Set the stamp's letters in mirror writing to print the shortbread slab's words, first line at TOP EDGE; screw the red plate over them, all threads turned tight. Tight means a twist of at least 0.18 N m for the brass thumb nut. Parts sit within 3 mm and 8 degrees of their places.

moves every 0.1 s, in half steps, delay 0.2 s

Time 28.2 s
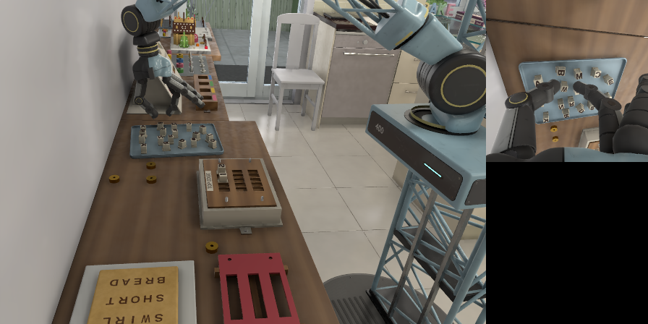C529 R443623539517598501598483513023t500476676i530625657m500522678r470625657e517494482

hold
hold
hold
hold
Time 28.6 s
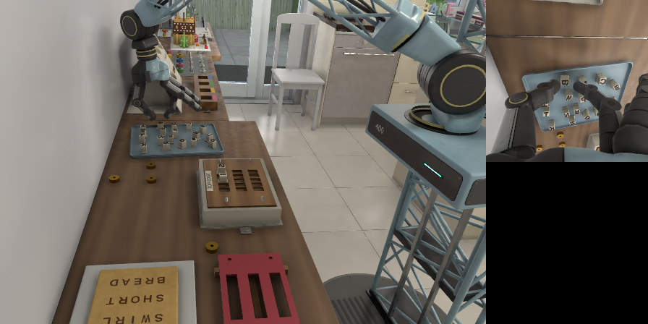C529 R441625541517599501598483509023t500476676i530625657m500522678r470625657e514499485

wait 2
R502508499
R502520499502500499500
R501526497
R499526498
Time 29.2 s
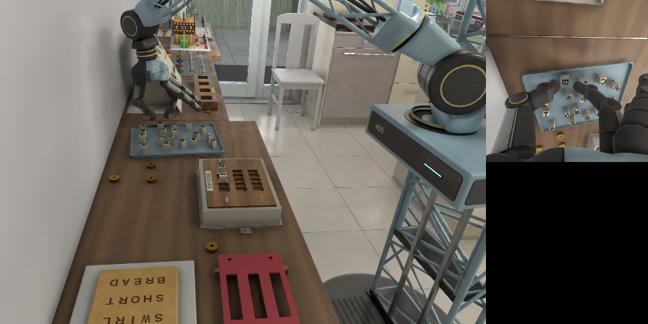C529 R442625541516599501598484509023t500476676i530625657m500522678r470625657e514499485

R500518500
R501514502
hold
R500502500
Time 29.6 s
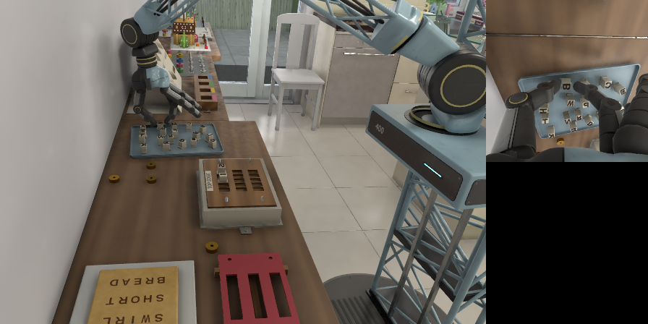C529 R442631541517599502598483509023t500476676i530625657m500522678r470625657e513502484

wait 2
Rt500502500m500499500
Rt500505500m500496500
hold
Rt500504500m500496500
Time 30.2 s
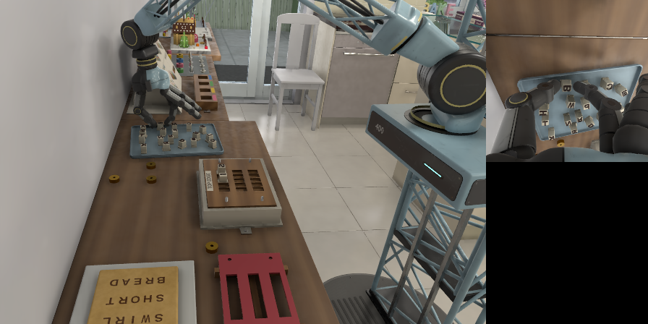C529 R442631541517599502598483509022t500476676i530625657m500521678r470625657e512502485

Rt500502499i500499501m500497499r500499501
Rt500503499i500493506m500495498r500493506
R500498500m500495498
R500488500t500504499i500492506m500494499r500492506
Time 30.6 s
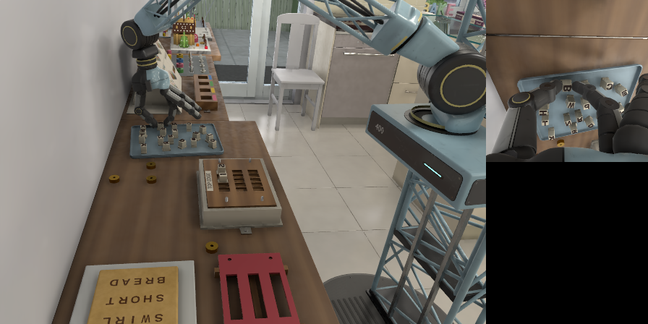C529 R442631541517599502598483509016t500480676i530624657m500519678r470624657e512502485

R502472499i500492506m500495499r500492506
R510444489i500492506r500492506
R520424479i500492505r500492505e532438483
R543422455i500493505r500493505
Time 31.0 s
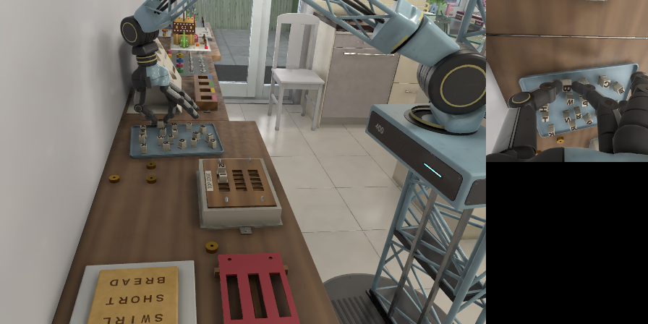C529 R442628541517599502598483509015t500480676i530615665m500518678r470615665e513501484

R565438433
R582466411
R590486401
R594500401499498498500
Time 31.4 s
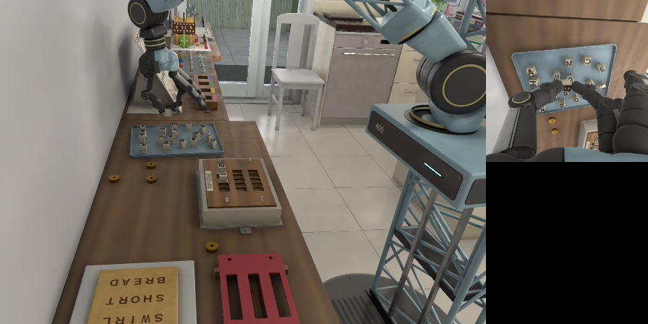C529 R454613527516599502598484509015t500480676i530607670m500518678r470607670e525480474

R593500402
R593500399e558442453
R593500399501498497500e560446457
R593502399
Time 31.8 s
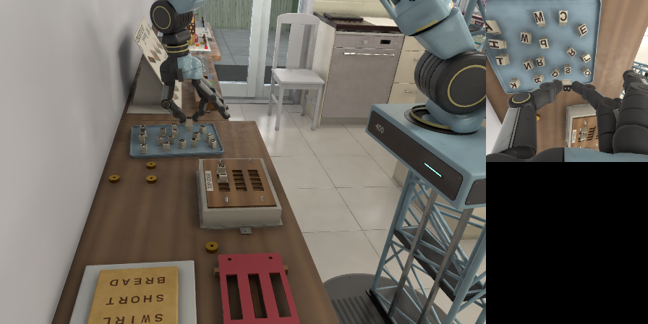C529 R471613509516599502598484510015t500480676i530606671m500518678r470606671e534469465

R592500400499498498500
R592500400
R593500402
R592500400
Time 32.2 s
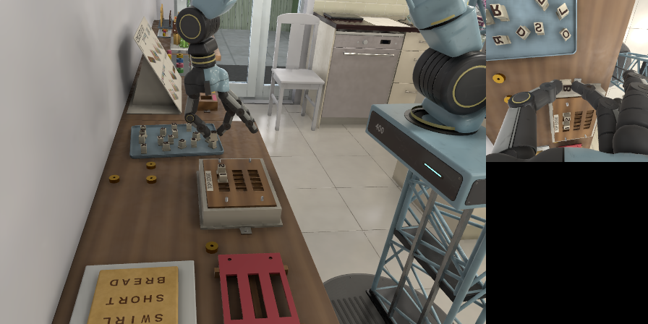C529 R490613488516599503598484511015t500480676i530606671m500518678r470606671e547458455

R588502405499498498500
R574504421
R557506440
R532506464
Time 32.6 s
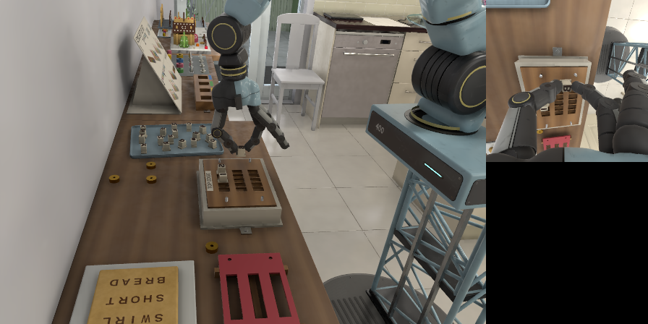C529 R508613468516599503598484512015t500480676i530606671m500518678r470606671e560451447

R514506485
hold
R500502500
R500500500499500498500
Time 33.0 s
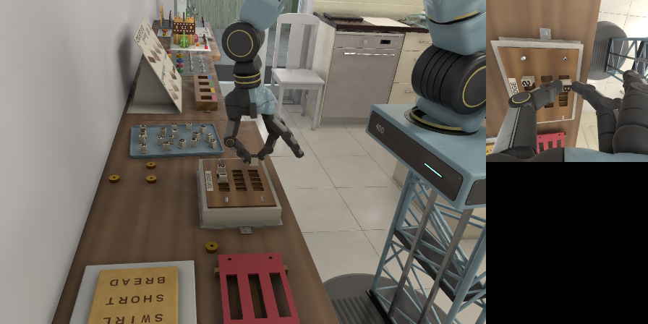C529 R514615462516599503598484512015t500480676i530606671m500518678r470606671e564449444

hold
hold
hold
hold
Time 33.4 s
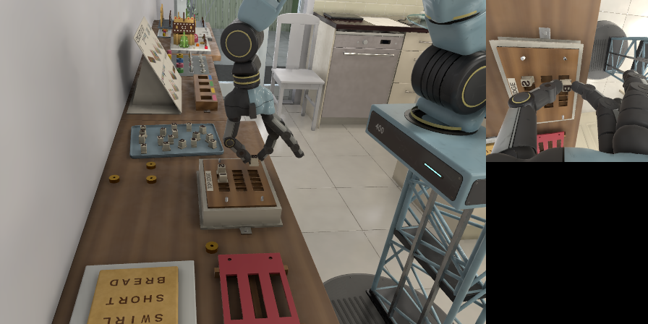C529 R514615462517599502598483512015t500480676i530606671m500518678r470606671e564449444

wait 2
R498508501500498500500
R498516501500496500500
R498520501
R500516500e488506507
R501510502e491504508
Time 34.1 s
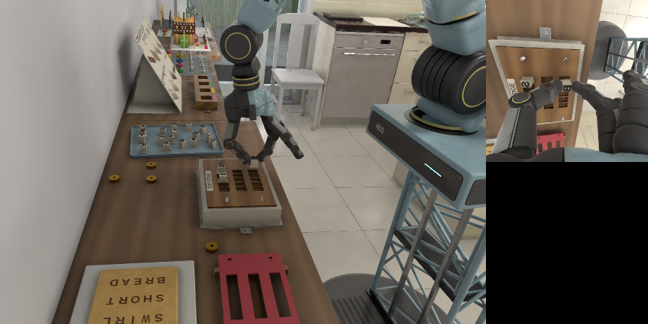C529 R514617462517598503597483514015t500480676i530606671m500518678r470606671e561450444

R501508502
R499506498
R501506497
hold
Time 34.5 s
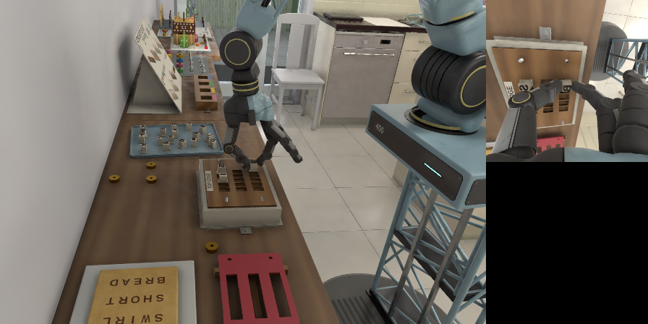C529 R514619462517599502597483514015t500480676i530606671m500518678r470606671e560451444

R500502500
hold
hold
hold
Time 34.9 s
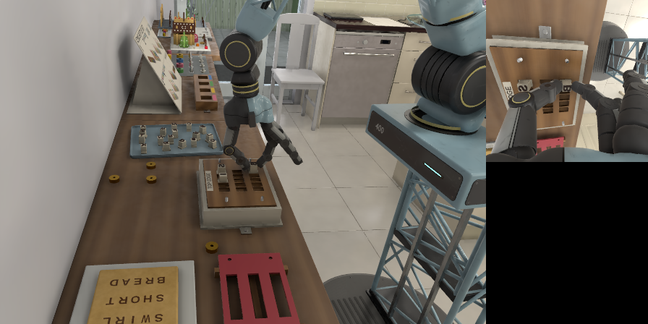C529 R514620462517599502597483514015t500480676i530606671m500518678r470606671e559451444

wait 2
R500504500t500502499m500497499
R500508500t500499500m500499500
Rm500501500
Rm500501500
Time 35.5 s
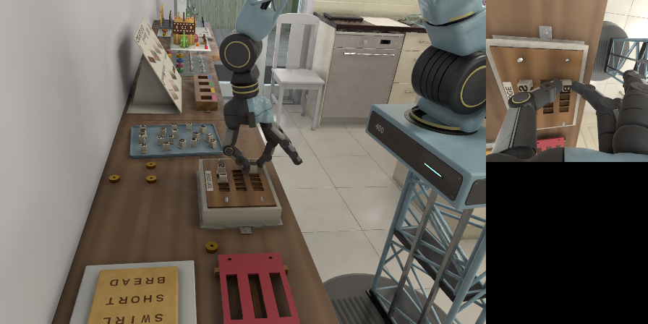C529 R514620462517599502598483514015t500480676i530606671m500518678r470606671e559451444

Rt500498500
R498502501t500497500m500501499
Rt500495501m500502500
R500498500t500495501m500502500
